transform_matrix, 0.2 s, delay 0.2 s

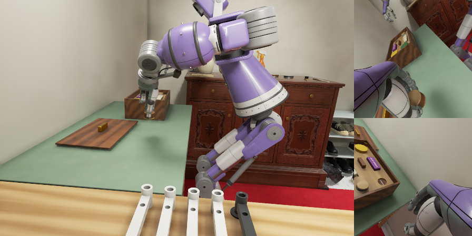R 400 -340 956, 0 1 -100, 88 47 0, 26, tips 15 26 124, 24 67 125, 6 68 125, -10 40 66. L 334 373 867, 11 -1 -99, -20 98 -4, 28, tips 15 -26 124, 24 -69 125, 7 -67 125, -10 -42 58. Base. Camera 169 1154 1072, 8 -96 -27, -99 -9 4
right matrix: -0.466 0.885 -0.003 0.400 0.885 0.466 0.006 -0.340 0.007 0.000 -1.000 0.956; gripper: 0.026; thumb: 0.015 0.026 0.124; index: 0.024 0.067 0.125; middle: 0.006 0.068 0.125; ring: -0.010 0.040 0.066
left matrix: -0.974 -0.196 0.114 0.334 -0.199 0.980 -0.013 0.373 -0.109 -0.035 -0.993 0.867; gripper: 0.028; thumb: 0.015 -0.026 0.124; index: 0.024 -0.069 0.125; middle: 0.007 -0.067 0.125; ring: -0.010 -0.042 0.058
base: 0.000 0.000 0.000

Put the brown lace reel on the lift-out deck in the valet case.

right matrix: -0.466 0.885 -0.003 0.400 0.885 0.466 0.007 -0.340 0.007 0.001 -1.000 0.956; thumb: 0.015 0.026 0.125; index: 0.024 0.067 0.126; middle: 0.006 0.068 0.126
left matrix: -0.993 -0.013 0.114 0.371 -0.018 0.999 -0.047 0.275 -0.113 -0.049 -0.992 0.876; gripper: 0.012; thumb: 0.016 -0.034 0.122; index: 0.023 -0.063 0.124; middle: 0.006 -0.064 0.124; ring: -0.010 -0.043 0.056
